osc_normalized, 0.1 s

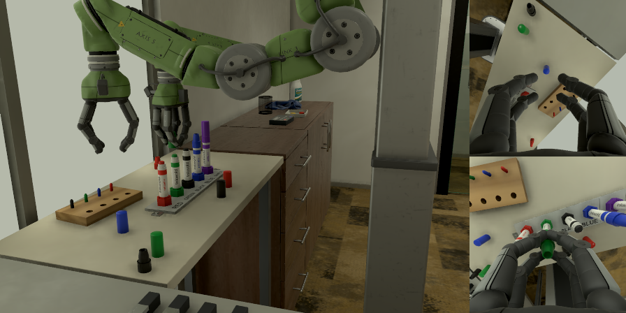R 437 -36 157, 1 0 -100, -27 -96 0, 0, tips 19 -6 147, 18 5 147, -18 5 147, -18 -5 147. L 444 219 204, 0 0 -100, 87 50 0, 31, tips 19 23 147, 18 -24 146, -18 -24 146, -18 24 147. Base. Camera -81 947 398, 32 -91 -25, -94 -33 -2

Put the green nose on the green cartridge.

[-0.006, 0.006, -0.020, 0.000, 0.000, 0.000, 1.00, 0.000, 0.000, 0.000, 0.000, 0.000, 0.000, 0.000, 0.000, 0.000, 0.000, 0.000, 0.000, 0.000, 0.000, 0.000, 0.000, 0.000, 0.000, 0.50, 0.000, 0.000, 0.000, 0.000, 0.000, 0.000, 0.000, 0.000, 0.000, 0.000, 0.000, 0.000, 0.000, 0.000, 0.000]
